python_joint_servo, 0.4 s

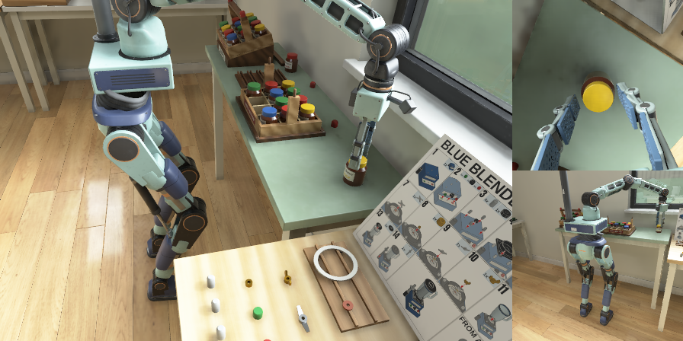R joints 29 70 -36 48 36 70 -12, 524 -464 884, 0 -1 -100, -71 -70 1, 60. Torso joints 381. Base. Camera 53 -1123 1395, 23 76 -60, 96 -26 4
arm.servo_j([0.512, 1.217, -0.630, 0.841, 0.621, 1.222, -0.202])
arm.gripper.move(0.060)
torso.move(0.381)
base.move(0.000, 0.000, 0.000)

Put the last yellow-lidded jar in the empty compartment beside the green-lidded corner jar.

arm.servo_j([0.512, 1.222, -0.628, 0.844, 0.622, 1.213, -0.203])
